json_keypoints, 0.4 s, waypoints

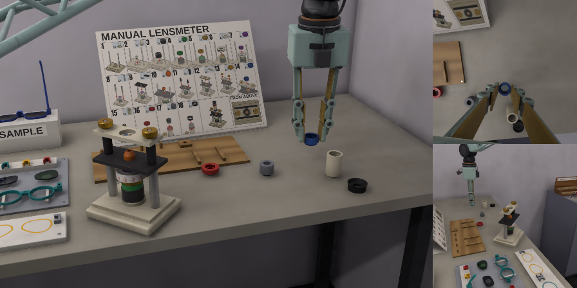R 1086 219 75, 1 0 -100, 76 -65 0, 36. Base. Camera 194 -435 547, 61 67 -42, 74 -67 -1
{"arm": {"points": [1085.7, 219.2, 195.0, 1065.0, 237.8, 74.9, 1107.8, 201.1, 75.1]}, "base": [0.0, 0.0, 0.000]}

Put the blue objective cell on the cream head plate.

{"arm": {"points": [962.1, 251.3, 262.0, 953.3, 256.8, 142.1, 970.1, 245.7, 142.0]}, "base": [0.0, 0.1, 0.000]}
